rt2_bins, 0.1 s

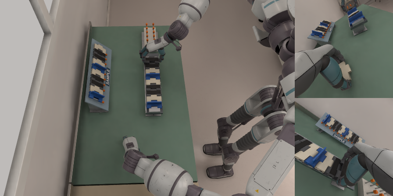R 575 -331 103, 10 0 -100, 100 0 10, 76, tips 21 10 153, 30 106 155, 6 107 154. L 695 218 20, 0 0 -100, -31 95 0, 79, tips 21 -8 153, 30 -107 155, 5 -107 154. Base. Camera 649 669 1282, -3 -53 -85, -100 3 1

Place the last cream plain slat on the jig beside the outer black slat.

0 128 128 127 128 128 128 125 128 128 128 128 128 128 128 128 128 128 128 128 128 128 128 116 128 123 128 128 131 128 128 129 128 128 128 128
